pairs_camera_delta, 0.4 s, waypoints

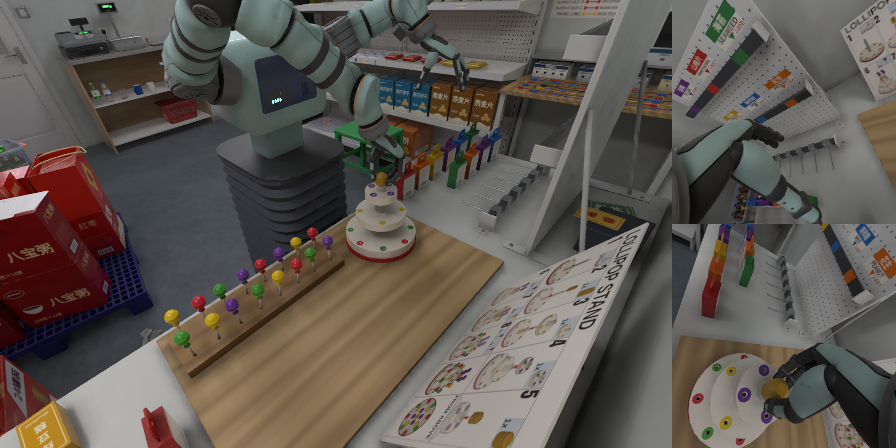R 109 -109 750, -19 78 60, 98 15 11, 20, tips 12 21 104, 19 54 106, 3 52 105. L 250 -327 763, 7 79 61, -96 -12 26, 81, tips 13 10 103, 18 -89 104, 3 -90 105. Base. Camera 577, -7 -79 -61

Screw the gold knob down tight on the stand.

R: position x=-1 y=+1 z=+0 rotation rx=+3.5 ry=+41.8 rz=+32.1 grip=-15 thumb thumb_x=+5 thumb_y=+22 thumb_z=-7 index index_x=-2 index_y=-16 index_z=-6 middle middle_x=+1 middle_y=-4 middle_z=-2 | L: position x=+0 y=+0 z=+0 | base forward=+0 left=+0 turn_left=+0.0
